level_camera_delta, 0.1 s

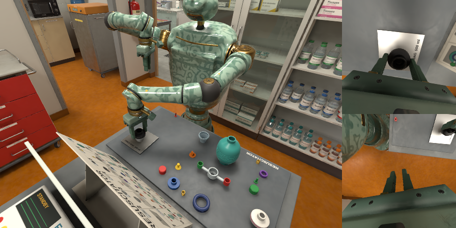R -118 355 862, 0 100 0, -33 0 -94, 18. L -140 560 587, 0 100 0, -70 1 -71, 58. Base. Camera 625, 1 61 79, 100 -2 0

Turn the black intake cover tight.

R500500500 L500501499500554500499 B500500500
